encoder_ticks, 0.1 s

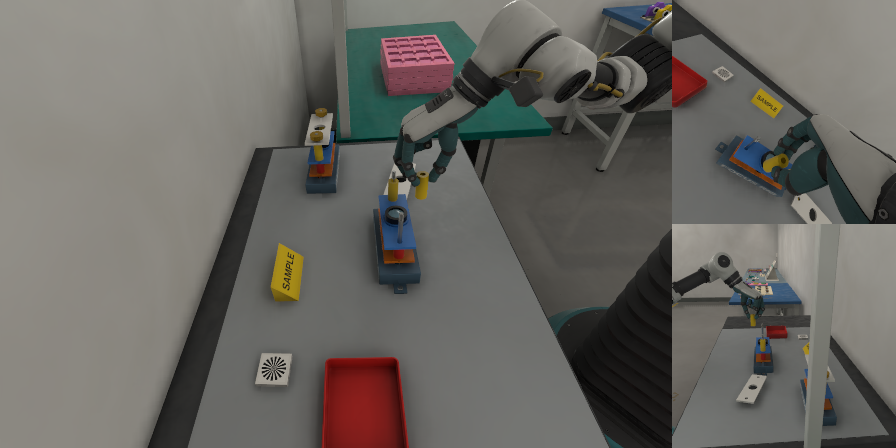R joints 19 24 92 2 -81 35, 518 -433 197, 0 0 -100, 80 -60 0, 13, tips 15 32 124, 24 60 125, 7 60 126, -10 42 57, -22 41 52. Torso joints 425. Base. Camera 898 -111 538, -39 -63 -67, -81 58 -7
2267,2316,3097,2065,1128,2451,13,15,32,124,24,60,125,7,60,126,-10,42,57,-22,41,52,425,0,0,2048

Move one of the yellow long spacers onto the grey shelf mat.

2147,2356,3155,2092,1181,2504,0,16,40,122,23,56,124,6,54,124,-11,43,56,-21,41,53,425,0,0,2048
